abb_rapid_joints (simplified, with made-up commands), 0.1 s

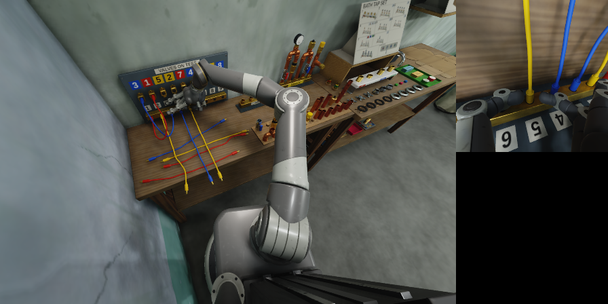R joints 23 74 82 77 -89 69 -71, 755 286 62, 24 39 -89, -27 91 33, 26, tips 0 -26 158, 30 121 161, 0 23 160, -30 116 164. Torso joints 635. Base. Camera 11 149 692, 56 -6 -83, -11 -99 0
MoveAbsJ [23.3,74.1,82.4,77.5,-88.8,69.3,-70.8], v10, fine, tool0;
g_MoveTo 25.5;
Set_thumb [0.0,-26.0,157.5];
Set_index [30.3,120.7,160.6];
Set_middle [0.0,22.9,159.8];
Set_ring [-30.3,115.5,163.9];
Set_torso [634.9];
Set_base [0.0,0.0,0.0];

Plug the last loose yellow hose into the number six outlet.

MoveAbsJ [25.8,73.1,83.7,81.7,-89.4,69.3,-68.6], v200, fine, tool0;
g_MoveTo 27.7;
Set_thumb [0.0,-26.7,158.4];
Set_index [30.3,123.6,157.6];
Set_middle [0.0,24.4,160.1];
Set_ring [-30.3,124.5,157.8];
Set_torso [633.9];
Set_base [-0.1,0.0,0.0];
